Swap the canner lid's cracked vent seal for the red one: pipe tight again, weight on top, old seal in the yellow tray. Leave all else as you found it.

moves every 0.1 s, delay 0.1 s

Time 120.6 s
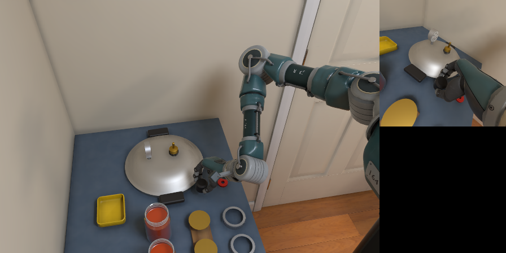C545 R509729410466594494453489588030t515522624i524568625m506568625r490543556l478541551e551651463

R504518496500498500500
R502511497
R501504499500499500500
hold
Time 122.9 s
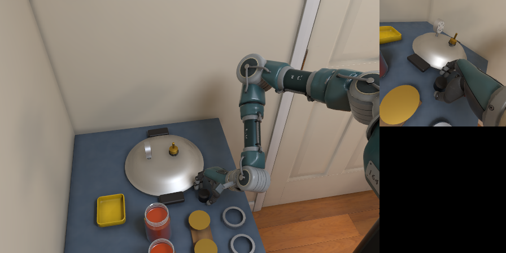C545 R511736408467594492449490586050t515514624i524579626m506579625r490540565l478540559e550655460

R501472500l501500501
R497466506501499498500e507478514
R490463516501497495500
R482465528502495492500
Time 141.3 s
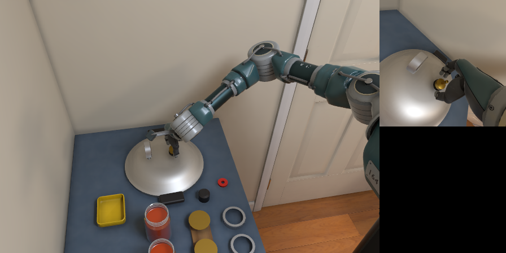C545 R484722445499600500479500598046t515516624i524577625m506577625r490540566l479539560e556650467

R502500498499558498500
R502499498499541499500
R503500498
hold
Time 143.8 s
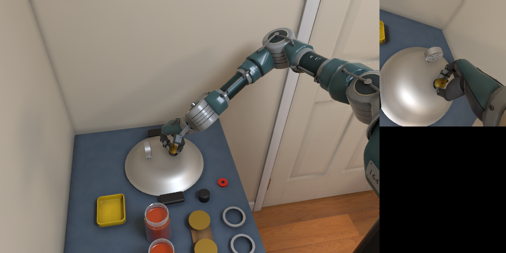C545 R485722444501600500412500547022t515527624i523564625m506564625r490541557l479540552e569643476

R500499500500457501500
R500499500499465501500i499491498r500502499l500501499
R500499500499471501500
R500499500499475501500
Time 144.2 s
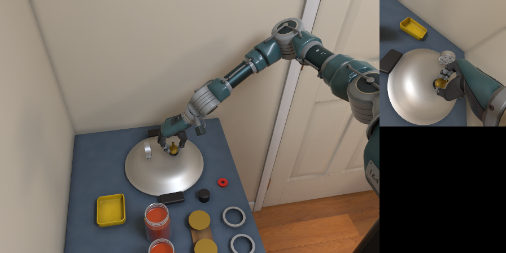C545 R485722444500600500400501492022t515527624i524564625m506564625r490543556l478542551e575637480

R500499500500475501500
R500499500500475500500
R499499500500475500500t500519494m500493497
R499499500499475500500
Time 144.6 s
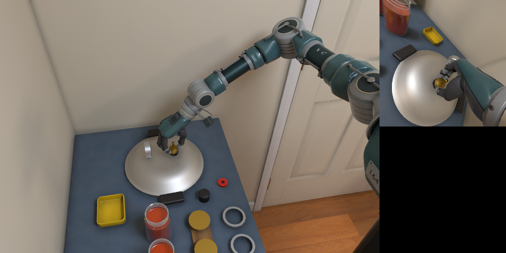C545 R485722444500600501410501457022t516527624i524564626m506564625r490543556l478542551e576636480

R499499500499474501500
R499499499500474501500
R499499499500468500500
R499499499500460500500
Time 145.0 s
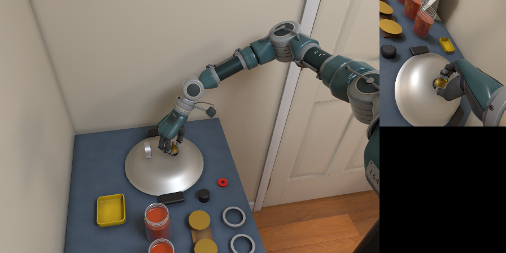C545 R485723444500600501432500427021t516527624i524564626m506564625r490543556l478542551e573639479

R499499499499453500500t498518495
R499499500500447500500
R499500499500442500500
R500500499500440500500
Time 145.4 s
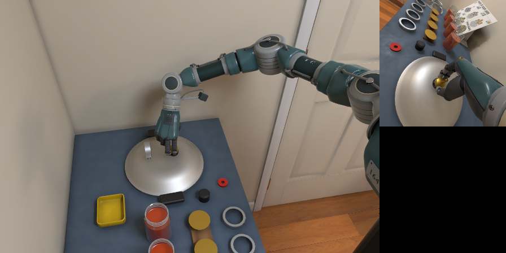C545 R485723445499600500506500400021t516528624i524565626m506564625r490543556l478542551e556648468

R500500499501440500500
R501500499501440500500t498516495i498488496e454503453
R501500499501447499500
R501499499501469499500
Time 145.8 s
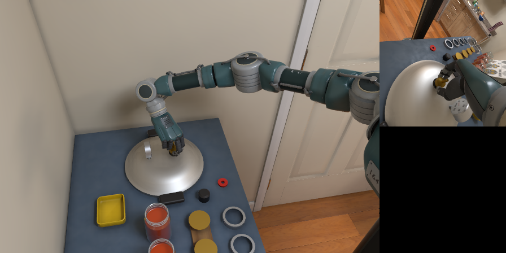C545 R485722445499600499572500431021t514529624i524565626m506565625r490543556l478542551e543650455

hold
hold
R501500498501500500500
hold
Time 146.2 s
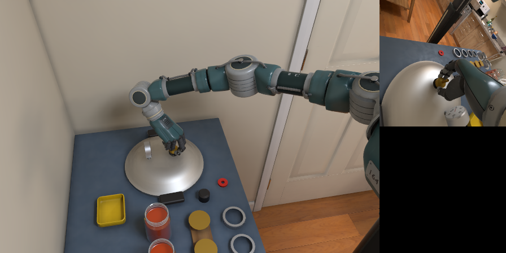C545 R485722445500600499583499444021t512529623i524565625m506566625r490543556l478542551e538650450

Rt502516496m500490497
R502499499500500500500
hold
hold
hold
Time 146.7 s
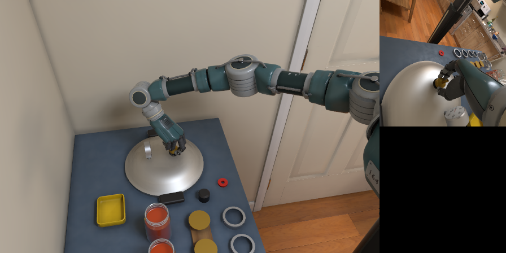C545 R485722445500600499584500445021t513528624i524564625m506565625r490543556l478542551e538650450

R500500499500505500500t502513497i498492498m500493498
R500500498500512500500t501504499i499497499m500498499
R500500498500530500500t500499500i500501500m500501500
R500500498500548500500t500498500i500501500
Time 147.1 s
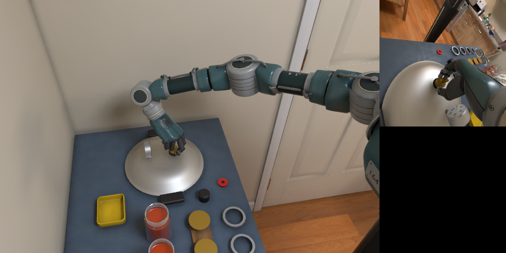C545 R485722445500600500577500436023t513528624i524566625m506566625r490543556l478542551e539650451

R500499499500558499500t500498500i500501500m500501500e537498538
R500498499499560499500t500497500i500501500m500502500
R501497499499560500500t500494500i499505499m500505499r500499501l500499501
R501497498499559500500t501490500i499510499m500510500r500499502
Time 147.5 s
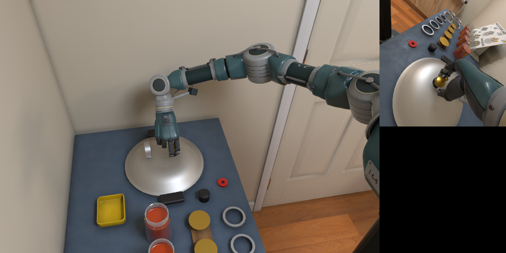C545 R484723445501600501508501400028t513525624i525569626m506568625r490543556l478542551e553649465

R502497498498556500500t502492500r500498506l501498505
R501498498498553501500i500505500r500499504l501499504
R501498498499545501500r500499506l501499506
R501499498499536500500r500499505
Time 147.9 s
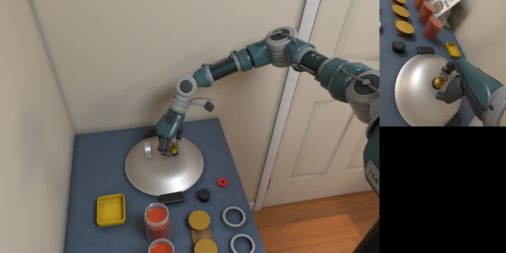C545 R484723445500600501436501423046t514517624i524578625m506577625r490541561l479540555e570642477

R501499498499529500500l500499503
R501499499499527500500
R502499499500526500500r500500501l500500501
R502499498500526500500
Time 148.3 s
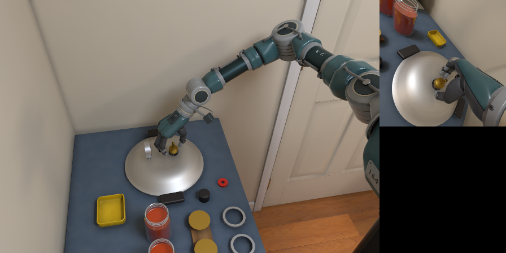C545 R484722445500600500410500456046t515516624i524578625m506577625r490540565l478539559e575638480

R502500498500526500500
R501499499500526500500
R501499499500526500500
R501499499500532500500
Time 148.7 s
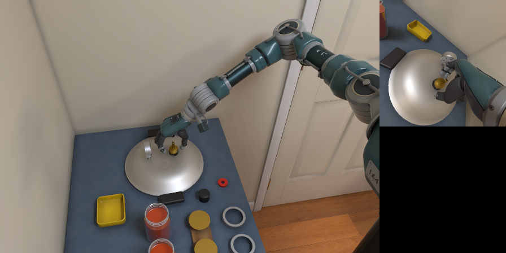C545 R484722445500600500400500491046t515516624i524578625m506577625r490540566l478539559e577638480

R501500499500540500500
R501499499500546500500e481511491
R501499499500552500500
R500499499501557500500
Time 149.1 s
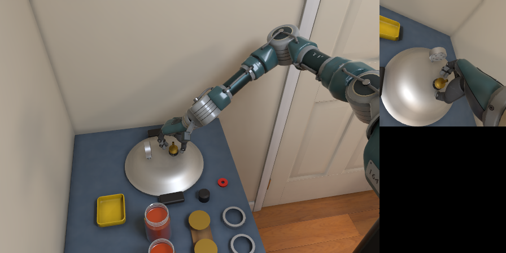C545 R484722445500600499412500547046t515516624i524578625m506577625r490540566l478539559e572641478

R502500499501559499500
R502500498500559499500e462522471
R502500499500559499500
R502499499500559499500
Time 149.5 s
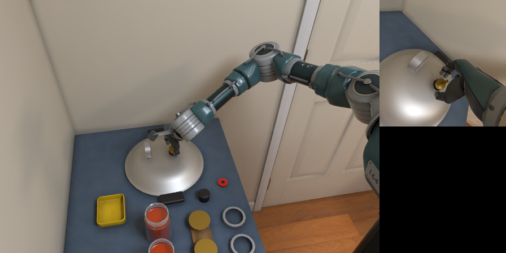C545 R484722445499600500475500597046t515516624i524578625m506577625r490540566l478539559e559650469

R502499498500559499500
R502500498500554498500
R503500498499534498500e484506481
hold
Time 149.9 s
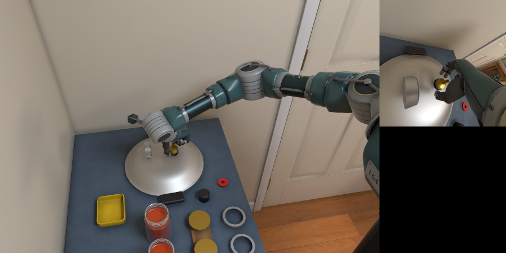C545 R485722445500600500551500586046t515516624i524578625m506577625r490540566l478539559e547658456

hold
hold
hold
hold
